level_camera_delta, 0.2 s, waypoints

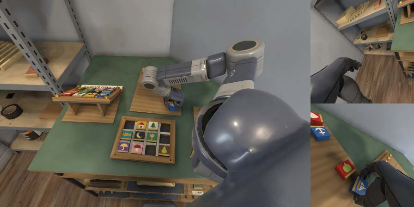R 89 557 477, 0 100 0, 96 0 28, 38, tips 15 19 124, 24 72 125, 6 72 125, -10 40 64, -21 39 57. L -481 385 -59, 0 100 0, 68 0 -73, 96, tips 15 12 123, 21 -106 124, 4 -106 125, -13 -107 122, -28 -104 102. Base. Head -43 49. Camera 589, 0 76 66, 100 0 0

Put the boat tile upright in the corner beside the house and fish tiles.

R493443496500489500485t501511498i499493499m500495499r500500494l500501496 L500500500500500500500 B500500500 E501500
